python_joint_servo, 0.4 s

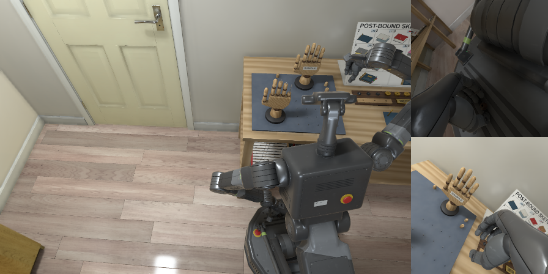R joints 161 50 -81 111 -79 112 -107, 442 -220 1036, 0 0 -100, 97 -23 0, 28, tips 15 25 125, 21 68 125, 4 68 126, -13 69 122, -28 72 109. L joints 48 30 -114 93 19 -20 -6, 150 36 264, 0 0 -100, 26 97 0, 30, tips 15 -25 125, 21 -70 126, 4 -68 126, -13 -73 122, -28 -75 109. Torso joints 64. Base. Camera -347 490 1917, 56 -6 -83, -16 -99 -4
right.servo_j([2.807, 0.876, -1.405, 1.936, -1.383, 1.946, -1.875])
right.gripper.move(0.028)
right.move_thumb(0.015, 0.025, 0.125)
right.move_index(0.021, 0.068, 0.125)
right.move_middle(0.004, 0.068, 0.126)
right.move_ring(-0.013, 0.069, 0.122)
right.move_little(-0.028, 0.072, 0.109)
left.servo_j([0.846, 0.524, -1.991, 1.623, 0.336, -0.342, -0.097])
left.gripper.move(0.030)
left.move_thumb(0.015, -0.025, 0.125)
left.move_index(0.021, -0.070, 0.126)
left.move_middle(0.004, -0.068, 0.126)
left.move_ring(-0.013, -0.073, 0.122)
left.move_little(-0.028, -0.075, 0.109)
torso.move(0.064)
base.move(0.000, 0.000, 0.000)

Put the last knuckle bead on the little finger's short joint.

right.gripper.move(0.029)
right.move_thumb(0.015, 0.024, 0.125)
right.move_middle(0.004, 0.068, 0.125)
left.servo_j([0.832, 0.526, -1.982, 1.630, 0.322, -0.353, -0.095])
left.gripper.move(0.029)
left.move_thumb(0.015, -0.024, 0.125)
